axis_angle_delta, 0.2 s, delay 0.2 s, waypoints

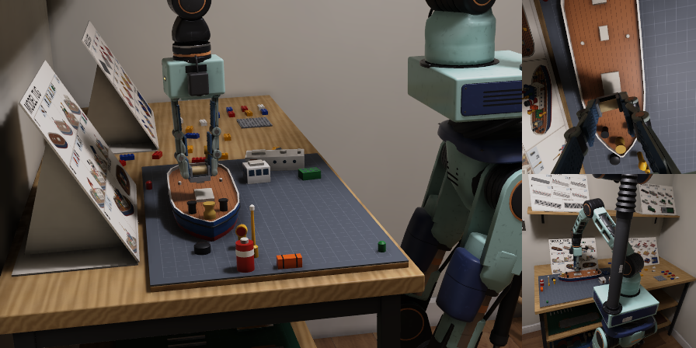R 553 154 925, 0 0 -100, -99 -11 0, 35. Base. Camera 646 1595 1321, -13 -95 -28, -99 15 -4

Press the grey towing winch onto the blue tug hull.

position: -0.7 -13.1 -0.8; rotation: 0.09 0.23 -0.97 2.1; gripper: 0.0
base: 0.0 0.0 0.0
